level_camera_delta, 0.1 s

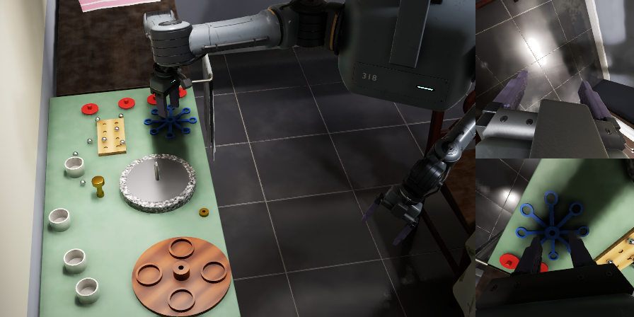R -204 1269 1603, 0 100 0, -54 0 -84, 48. L 396 1404 1242, -45 89 -12, -81 -35 46, 94. Base. Camera 2193, 0 68 74, 100 0 0

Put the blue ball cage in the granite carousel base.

R501502506500500500500 L500500499 B500500500
